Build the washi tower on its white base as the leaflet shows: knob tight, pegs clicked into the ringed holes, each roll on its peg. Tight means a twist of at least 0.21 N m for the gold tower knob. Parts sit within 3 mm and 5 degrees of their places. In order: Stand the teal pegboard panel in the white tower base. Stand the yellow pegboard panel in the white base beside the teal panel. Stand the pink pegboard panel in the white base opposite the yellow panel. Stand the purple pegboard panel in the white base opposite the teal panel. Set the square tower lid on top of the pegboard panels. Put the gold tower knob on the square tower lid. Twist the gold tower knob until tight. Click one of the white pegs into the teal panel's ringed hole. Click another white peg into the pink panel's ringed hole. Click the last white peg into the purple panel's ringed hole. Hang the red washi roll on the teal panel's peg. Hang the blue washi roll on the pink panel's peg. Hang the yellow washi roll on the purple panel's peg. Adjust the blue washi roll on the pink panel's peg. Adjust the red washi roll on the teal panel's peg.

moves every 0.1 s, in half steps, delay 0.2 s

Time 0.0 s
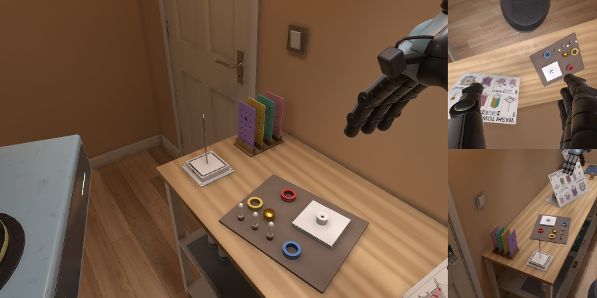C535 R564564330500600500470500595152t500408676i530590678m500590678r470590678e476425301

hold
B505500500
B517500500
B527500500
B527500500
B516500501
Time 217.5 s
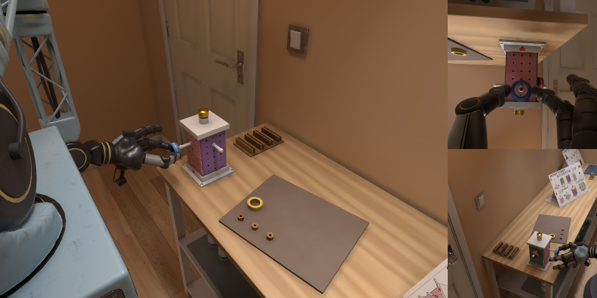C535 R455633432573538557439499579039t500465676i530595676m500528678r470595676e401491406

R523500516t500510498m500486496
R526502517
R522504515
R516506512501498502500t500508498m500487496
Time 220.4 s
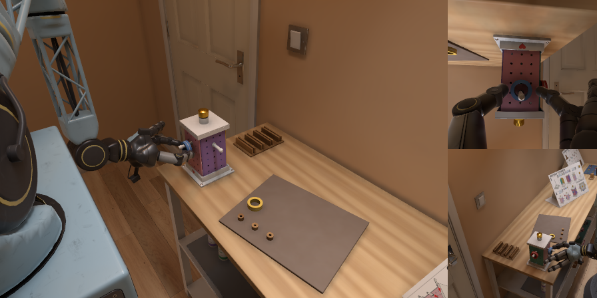C535 R463635437572539558438499578054t500460676i530624657m500537678r470621660e408493408

R462482471498502501500
R453464455496512505500
R454444444491524512500
R472436447490534519500
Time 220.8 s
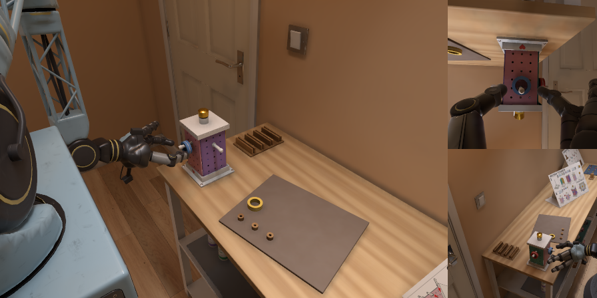C535 R458632433572539557438499579061t500457676i530624657m500541678r470622660e405490406

R491436457488538523500
R502438464487542526500
R510436462489546529500
R520436458490548531500
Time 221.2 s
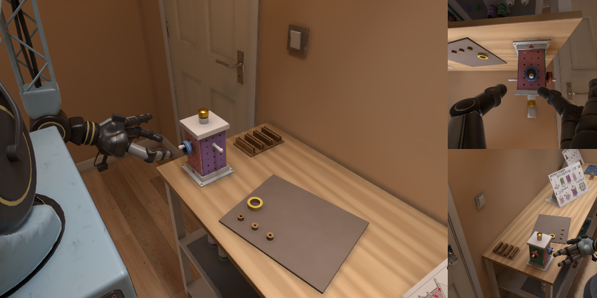C535 R451620422577551539456498590062t500456676i530624657m500541678r470622660e410469396

R534442459492550535500
R547454461498552536500
R559468466501550534500e584442433
R565482472503546533500e576456444
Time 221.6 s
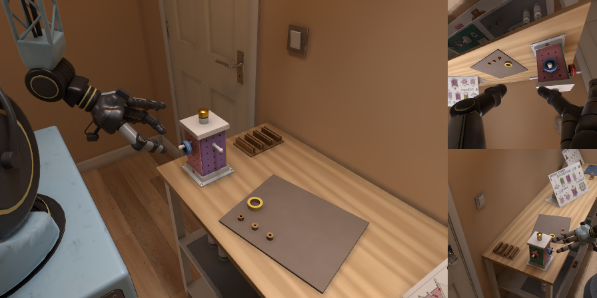C535 R455608413571569510488498599062t500456676i530624657m500541678r470622660e427449381

R567494480505544532500
R570504485506544531500
R572514488509542527500
R570522489512542528500
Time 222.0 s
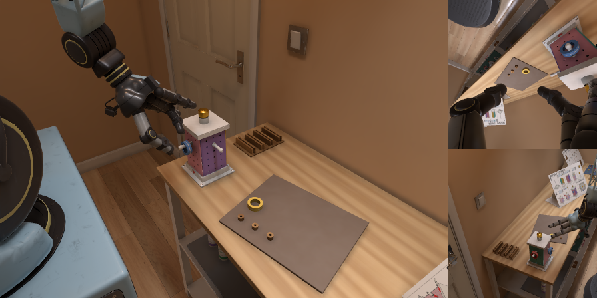C535 R467604406553584490522497597062t500456676i530624657m500541678r470622659e444439369

R569528492513542527500
R571532496518544527500
R570538497521546525500e577514485
R569542495523546524500e574518487
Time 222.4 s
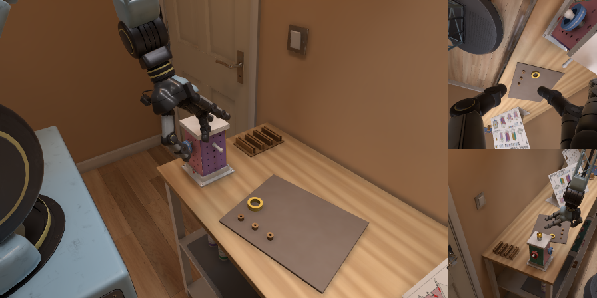C535 R481609404531594484552498586062t500456676i530624657m500541678r470622660e461439366

R565544497525546523500e576522488
R566548499528546521500e583526487
R565554497531546517500e589532486
R562556496531548514500e595538480
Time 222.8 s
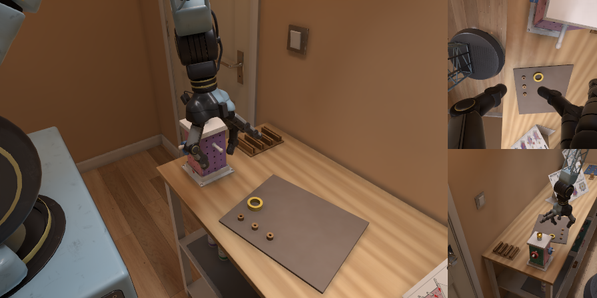C535 R494617404510599492578497563062t500456676i530624657m500541678r470622660e477443363

R556558497532548511500e601544474
R553560495533544509500
R548566495532542507500
R544566496530538504500e606568471
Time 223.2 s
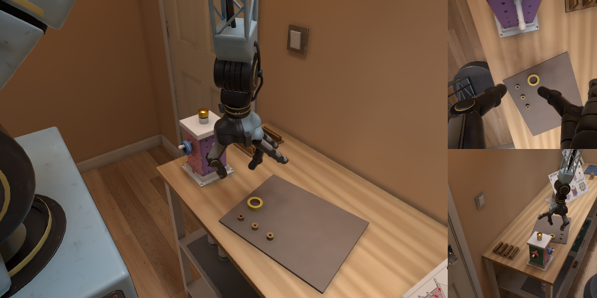C535 R507629404500599512595496531062t500456676i530624657m500541678r470622659e496451360

R533560497524532502500e592566475
R525548495519524501500e568556482
R514536496513516499500
R506522499509508499500
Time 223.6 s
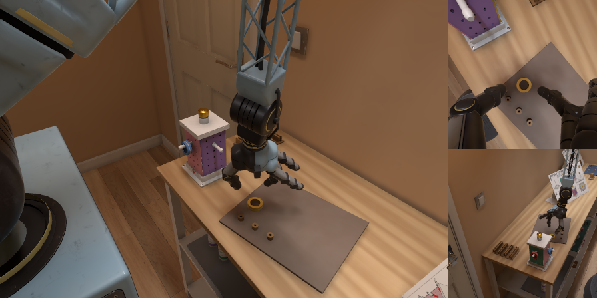C535 R517642404503595531600496503062t500456676i530624657m500541678r470622659e517464355

R502510499
hold
hold
hold
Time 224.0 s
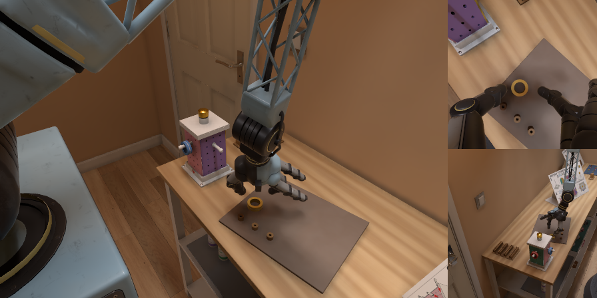C535 R519648404505593537600496495062t500456676i530624657m500541678r470622659e523470354

hold
R496518500500502500500t500503500m500497500r500503497
R493534500501502502500t500502500
R494538501t500505499i500497503m500492499r500501499
